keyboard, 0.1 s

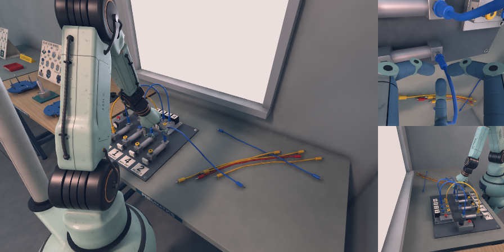R -136 592 729, 34 92 19, 83 -39 39, 21, tips 0 -19 132, 16 9 132, -15 9 132. Base. Camera 693, 0 60 80, 100 1 0

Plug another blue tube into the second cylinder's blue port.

> a5 r11 i2 q3 z11
